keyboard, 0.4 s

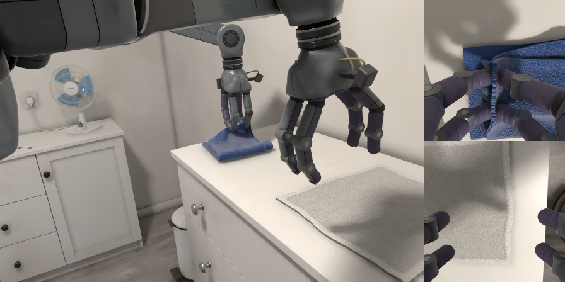R 177 216 520, 15 99 7, -91 16 -38, 99, tips 22 -59 176, 22 59 176, -22 59 176, -22 -59 176. L 50 301 1034, 0 100 0, 27 0 -96, 1, tips 22 11 174, 22 -10 174, -22 -9 173, -22 9 173. Camera 1313, -3 31 95, 99 10 0

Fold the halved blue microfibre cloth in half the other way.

L> a2 f4 w8 e3 x1
